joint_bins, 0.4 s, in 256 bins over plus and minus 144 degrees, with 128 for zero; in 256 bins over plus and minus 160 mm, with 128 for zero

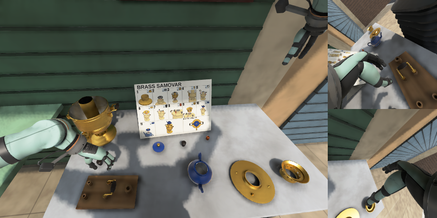R joints 130 88 -99 90 -144 123 -142, 521 -440 480, 1 0 -100, 50 -87 1, 81, tips 13 -10 103, 18 89 104, 3 90 105. L joints 51 71 -51 115 122 -72 -22, 398 186 144, -10 4 -99, -2 100 4, 35, tips 12 -16 104, 20 -63 106, 5 -63 105. Torso joints 218. Base. Camera 164 -9 627, 73 -9 -68, -10 -99 2

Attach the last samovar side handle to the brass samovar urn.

128 128 128 128 128 128 128 255 128 128 128 128 128 128 128 128 128 128 127 127 129 127 128 128 111 128 128 128 128 128 128 128 128 128 129 128 128 128
